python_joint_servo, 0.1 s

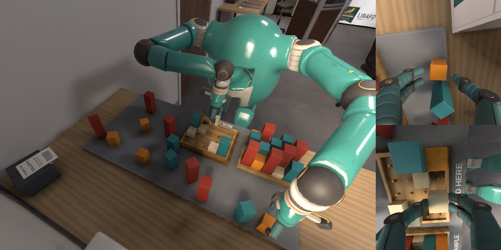R joints 112 40 -75 121 -88 87 102, 347 2 862, -1 1 -100, -100 -5 1, 33, tips 0 -25 145, 12 25 146, -12 25 146. L joints 113 58 -94 56 -73 81 14, 652 309 858, -1 0 -100, 99 -11 -1, 55, tips 0 37 145, 12 -35 147, -12 -35 146. Torso joints 394. Base. Camera 900 151 1406, -61 -31 -73, -48 88 2
right.servo_j([1.948, 0.701, -1.314, 2.119, -1.542, 1.523, 1.789])
right.gripper.move(0.033)
right.move_thumb(0.000, -0.025, 0.145)
right.move_index(0.012, 0.025, 0.146)
right.move_middle(-0.012, 0.025, 0.146)
left.servo_j([1.980, 1.017, -1.640, 0.983, -1.281, 1.409, 0.251])
left.gripper.move(0.055)
left.move_thumb(0.000, 0.037, 0.145)
left.move_index(0.012, -0.035, 0.147)
left.move_middle(-0.012, -0.035, 0.146)
torso.move(0.394)
base.move(0.000, 0.000, 0.000)

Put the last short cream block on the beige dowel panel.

right.servo_j([1.940, 0.700, -1.320, 2.120, -1.553, 1.518, 1.789])
right.gripper.move(0.018)
right.move_thumb(0.000, -0.008, 0.140)
right.move_index(0.012, 0.011, 0.142)
right.move_middle(-0.012, 0.011, 0.142)
left.move_thumb(0.000, 0.036, 0.145)
left.move_index(0.012, -0.036, 0.147)
